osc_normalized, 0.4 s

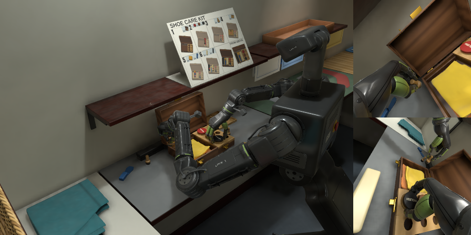R 434 -80 59, 0 0 -100, 59 81 0, 43, tips 15 17 124, 23 75 125, 6 74 125, -10 43 56, -22 42 51. L 578 110 111, 16 -7 -98, -92 34 -17, 5, tips 15 -36 124, 24 -57 125, 6 -54 125, -10 -43 56, -22 -42 51. Base. Camera -245 1056 913, 56 -68 -48, -79 -60 -6

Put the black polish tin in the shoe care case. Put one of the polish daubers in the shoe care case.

[0.000, 0.000, 0.000, 0.000, 0.000, 0.000, -0.05, -0.007, -0.140, 0.019, 0.008, 0.084, 0.013, 0.000, 0.080, 0.019, 0.000, 0.000, 0.000, 0.000, 0.000, 0.000, 0.000, 0.000, 0.000, 0.000, 0.000, 0.000, 1.00, 0.000, 0.000, 0.000, 0.000, 0.000, 0.000, 0.000, 0.000, 0.000, 0.000, 0.000, 0.000, 0.000, 0.000, 0.000, 0.000, 0.000, 0.000]
